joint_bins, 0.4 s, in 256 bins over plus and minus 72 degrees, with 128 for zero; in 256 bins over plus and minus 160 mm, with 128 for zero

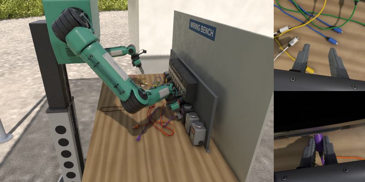R joints 39 17 -73 75 21 -64 64, 612 -54 56, 42 1 -91, 1 -100 0, 14. L joints -21 34 12 117 34 -73 6, 428 451 176, 42 0 -91, 0 -100 0, 36. Torso joints 904. Base. Camera 281 -1105 755, 6 90 -44, 100 -7 -2

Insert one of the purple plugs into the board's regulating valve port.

129 127 128 125 129 129 127 0 129 128 128 127 128 128 128 84 128 128 128 128
